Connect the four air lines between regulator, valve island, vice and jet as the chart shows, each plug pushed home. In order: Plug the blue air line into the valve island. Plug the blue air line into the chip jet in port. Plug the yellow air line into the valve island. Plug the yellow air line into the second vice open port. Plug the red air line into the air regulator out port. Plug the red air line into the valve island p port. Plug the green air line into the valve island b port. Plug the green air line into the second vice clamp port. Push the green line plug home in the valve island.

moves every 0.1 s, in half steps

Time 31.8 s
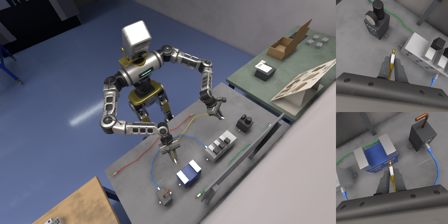C554 R481734327523582447408500460014e397674361 L560734393549582470447501415014e543695481

R495550495500480500500 L444550436498532502500
R494556497500480500500 L445556442500532502500
R494558497500482500500 L455556452500528500500
R498554498500484500500 L467554464498524500500
R503544496500486500500 L482546477498518500500
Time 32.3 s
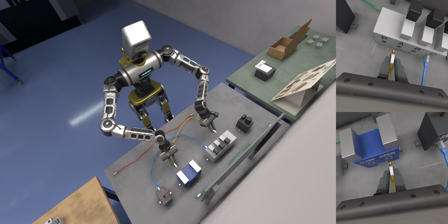C554 R479749326532582452417500444014e394681361 L547749379538582457426500433014e538701473

R505534497500488500500 L492536485500512500500
R503524496 L499522492500508500500
R500514498500496500500 L501512496
R500506500 L502506500500502500500
L500502500
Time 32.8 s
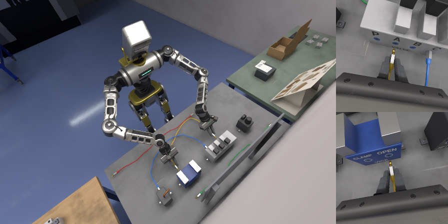C554 R480755325535582454421499438014e394684361 L546755376535582455421500438014e536703472

hold
hold
R502500498 L500500498
R505500495502500498500 L503502494
R505502493 L506502491502500502500
R506502491 L506500491
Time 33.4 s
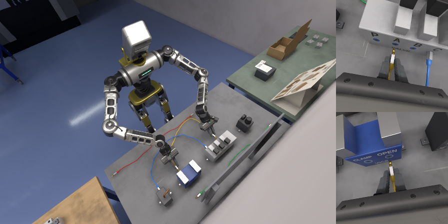C554 R481755324536582455421501439014e395685362 L547756375535582455421500438014e536703471

R507500493 L506498491
R507498493 L507498493
R508498491 L508498491
R506500491e512494500 L508500491
R506500491 L506500491
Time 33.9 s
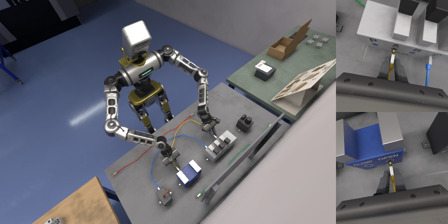C554 R483755322535582455421501439014e398684362 L548755373534583455421500439014e535702469

R508498491 L505500493
R508500491 L507500493
R508500491 L508500491
R508500489 L510500489
R510500488 L510502488
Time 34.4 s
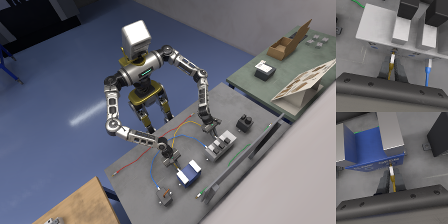C554 R484755320535582455421501439014e400684362 L550755371534583456421500439014e534702467

R510500488 L510502488
R511500486 L511500486
R513500484 L513500484
R513500482 L515500482
R515500480 L515500480496500497500
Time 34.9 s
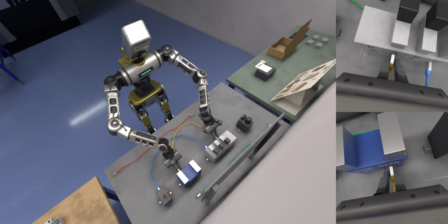C554 R485755318535583456421500439014e402685363 L551756370534583456421500438014e533701465

hold
hold
hold
R510500488 L510498488
R508500491 L508498491
R505500495 L503498494
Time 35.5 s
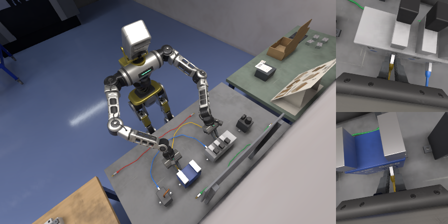C554 R485755318534583456421500439014e402685363 L551756370534583457421500438014e533701465

R500500498 L500498498
R498500502 L498498502
R497500504
L497500504
hold
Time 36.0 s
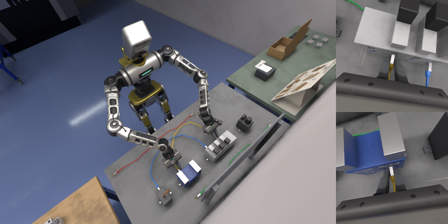C554 R485755318536582455421501439014e401685362 L551756370535582455421500438014e533702466

hold
L500498502
hold
hold
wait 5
R497500504500500502518 L500498500500500500518
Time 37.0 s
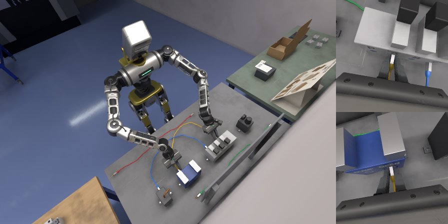C554 R485755318536582455421501439015e401685362 L551755370535582455421500438014e533702466

hold
hold
hold
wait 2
R497492504500502500500 L495494507500496500500
R492482509500506500503 L492484513500494500503
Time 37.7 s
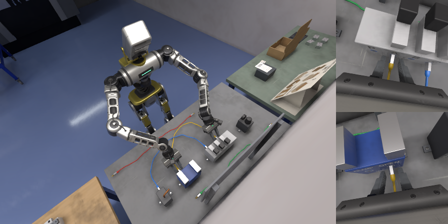C554 R485755319535582455421500439032e400684362 L551755370535582456422500438032e533702466

R482470511500512500500 L489472518500490502500
R471466513500518500500 L484464524500484502500
R456468511500524500500 L480466533502480502500
R440474504500530500500 L477474539502476502500
R426484496500532500500 L477486541502476502500
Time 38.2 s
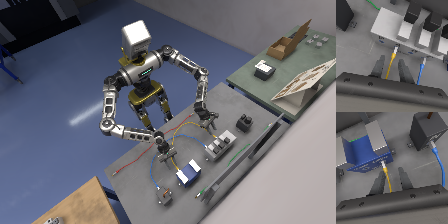C554 R475746322526582449410500455035e392680361 L546746378541583462433499426035e536700470

R414496492502534500500 L475498542502476502500
R409502489502536500500 L474502544502474502500
R407504489500536500500e453494502 L474504546502474502500
R404506490500536502500 L476504547502476502500
R404504490500536502500 L474504546502476502500
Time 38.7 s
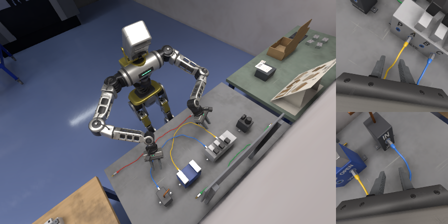C554 R449746319507582443401500488035e378679361 L539746391547584473452498412035e537704474

R406504492500536500500 L472504544502476502500e501500506
R405504496500536500500 L472504544502476502500e506488503
R405504498500536502500 L472504546502476502500e508486501
R407504499502536502500 L470504548502474502500e506490501
R407504499502536500500 L470504548502474502500e504490499
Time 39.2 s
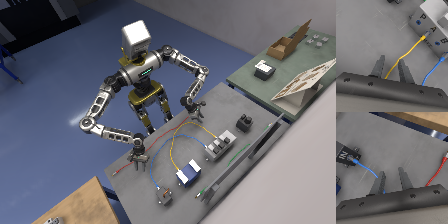C554 R423747318487582444403500522035e364678365 L531748404550585485475498403035e538702475

R407504501500536500500 L470504546502476502500e504490499
R406504503500536500500 L468504545502476502500e505490497
R408504505500536500500 L466504547502476502500e503490496
R410504505500536502500 L468504547502476502500e502492498
R410504507500536502500 L468504545501476504500e501492496
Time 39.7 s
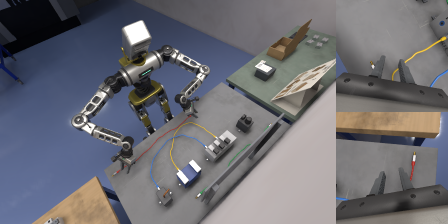C554 R397748319469582452416500554035e352677370 L522748417550586497498498400035e539699475

R415508508500536500500 L468508543501476504500e499494494
R426512508500534500500 L471512540502476502500e497496491
R442516507500528500500 L477516531502478502500e498494489
R461520506500520500500 L485520520502484502500e498492489
R477518502502514500500 L490520511502490502500e499492492
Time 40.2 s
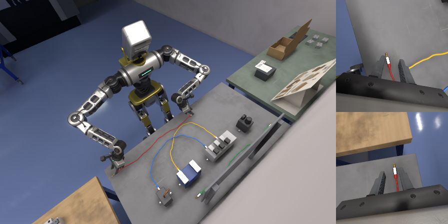C554 R379752321457582462435501576035e345677374 L515752426548587508518499402035e539698473

R492514501502508500500 L495516505500492500500e499494494
R500508502 L500508502500496500500
hold
hold
hold
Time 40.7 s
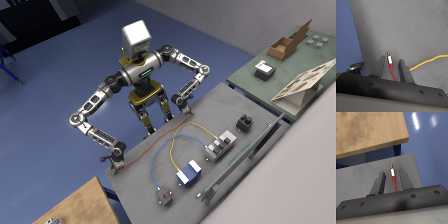C554 R378754321456582465438500578035e346677374 L515754427547588510521500402035e539697472

R500510498 L500508500
R502520498 L500520500
R502530498498500502500 L500530500500502500500
R502534498 L500534498
R500532500 L500534500
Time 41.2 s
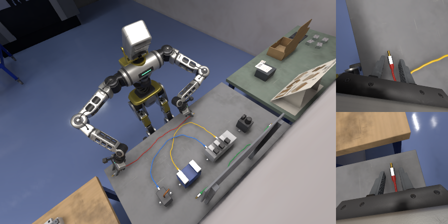C554 R378761321455582464438500578035e349680372 L515761427547588510521500402035e538699473

R502526500 L500526500
R500518500 L500518500
R500512500 L498512500
hold
hold
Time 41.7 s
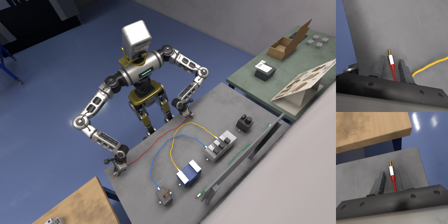C554 R378765321455582464438500578035e350681372 L514765427547588510520500402035e537701473

R500500500500500500465 L500500500500500500465
hold
hold
hold
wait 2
R500490500500498500500 L502492500500502500500
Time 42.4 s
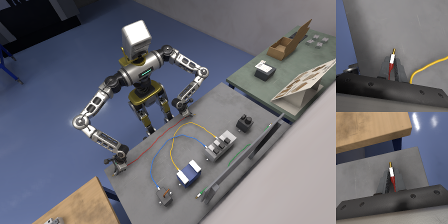C554 R378765321455582464438500578014e350681372 L514765427547588510520500402014e537701473

R502480500500496500500 L500480500500506500500
R502464500500492500500 L498464500500510500500
R502448500500490500500 L498450498500512500500
R504436501500486500500 L499436496500514500500e516448490
R508430499500484500500 L499428496500516500500e519424485
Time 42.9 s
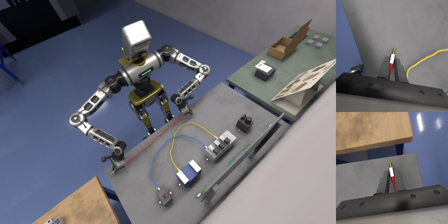C554 R379753321458582460431500572014e345677375 L514754426548588505511500401014e540694472

R516430501500484500500 L503430492500518500500e516424490
R528436501502484500500 L511436486502518500500e513428496
R548444502502482500500 L520444477502520500500e508434499
R568452503500482500500 L530452468500520500500e511446510
R584460506500482500500 L539460462500520500500
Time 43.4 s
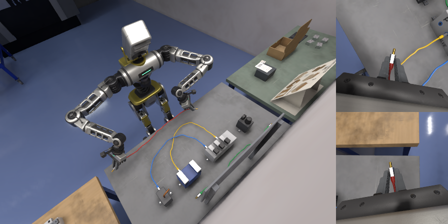C554 R390736322466582454420500560014e344674375 L518737421548588496492500400014e544675472

R594466510500480500500 L543466459500522500500
R597468514500480500500e554490466 L543468459498522500500
R596470518500480500500e558486467 L541470462498522500500
R596472520500478500500 L538470464500522500500
R596474522500478500500 L536472465500522500500
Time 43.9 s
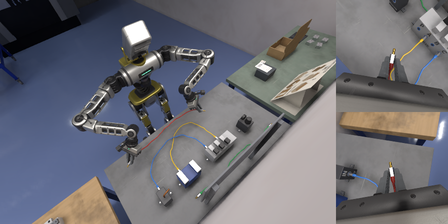C554 R416727326475582448410500543014e359673366 L530728410546588487472500404014e545669476

R597474526500478500500 L534474467498524500500
R596476530500478500500 L534476469498524500500
R596476532500478500500 L533476471500524500500e506500515
R596478534500478498500 L529476472500524500500
R593480536500478498500 L528480476500524500500
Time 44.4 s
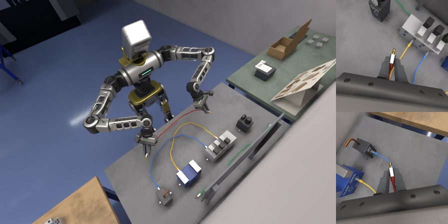C554 R443721334487582444403500523014e379671361 L539721402542588476451500413014e547668480

R593480540500478500500 L526480478500524500500
R592482544500478500500e575488498 L524480478498524500500
R592482546500478498500e574482504 L524482480498524500500
R589484547500476498500e574488508 L521484485500524500500
R589486549500476500500 L518486487500524500500
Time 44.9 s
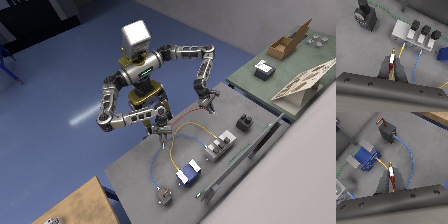C554 R469716346499582443400500502014e399668361 L545716396535588467432500427014e548667483

R588486553500478500500 L516484487500524500500
R586490557500478500500 L513490492500524500500
R583492560500476498500 L511490494500526500500
R581492562500476498500 L511492496500526500500
R578496566500476500500 L506494501500524500500
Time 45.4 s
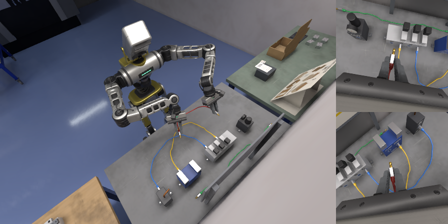C554 R492713362512582444402500480014e419667367 L549713394526588459416500446014e549666487

R574498567500478500500 L503498505500522500500
R562500563500482500500 L501500506500520500500
R550500553500484498500 L501500506500518500500
R533500536500488498500 L499500506500512500500
R519500521500494500500 L497500504500506500500
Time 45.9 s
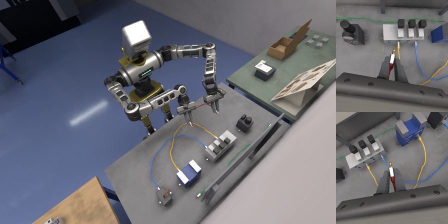C554 R508713378521582446407500464014e432667374 L550713395519588455408500461014e550667491

R509500510
R501500504500498500500
R500500500
hold
hold
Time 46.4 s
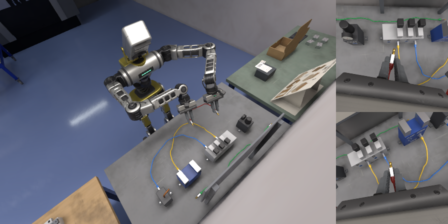C554 R509713379522582447407500462014e433667375 L550713395518588455407500462014e550667491

B501500501
B507500510
B519500526
L504504501 B531501543
R506504499 B540502555
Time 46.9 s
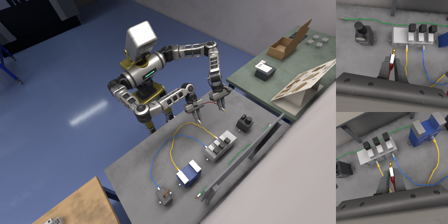C554 R525713380527582449411500454014e446667370 L563713401523587457412500453014e553667495

L504502503 B543503560
B541502558
B534502549
B524501534
L496498499 B511500516
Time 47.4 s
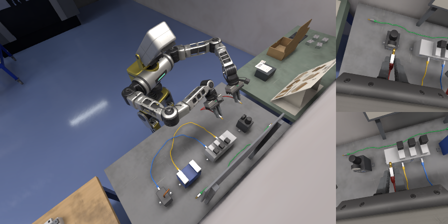C554 R555713386535582455421499438014e481667362 L589713414530588462421500438014e562668506

R494498499 L496498497
hold
R498498500
hold
hold
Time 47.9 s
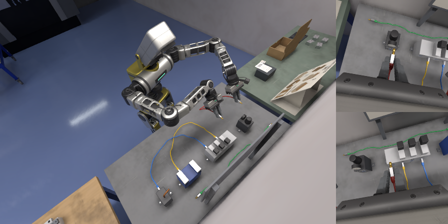C554 R553713386535582455421500438014e481667362 L588713413530588462421500438014e562668506

hold
hold
hold
hold
hold
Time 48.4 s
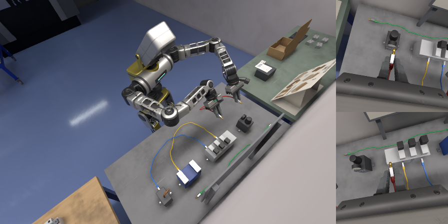C554 R553713386535582455421500438014e481667362 L588713413530588462421500438014e562668506

hold
R500502500 L500502500
R500510500 L500510500
R500520500 L500520500
R502540498 L500540500
R502558498 L502558498
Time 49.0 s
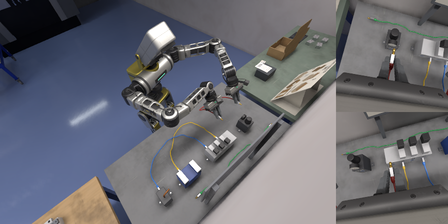C554 R554718386535582455421500438014e482670362 L588718413530588462421500438014e562670506

R502576498 L504576499
R504586499 L502588498
R503592496 L503592496
R503588496 L503588496
R505578497 L503580496e498528488
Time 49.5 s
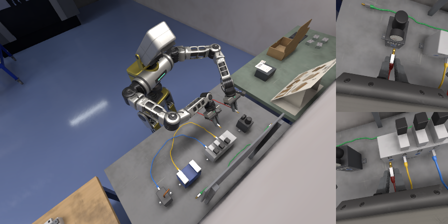C554 R555741385535582454421500439014e482682364 L589741412530588462421500438014e561680503

R505568497 L505568497
R503552494 L505550497
R503536494 L503536494
R503522496 L503522496
R502514498 L502514498
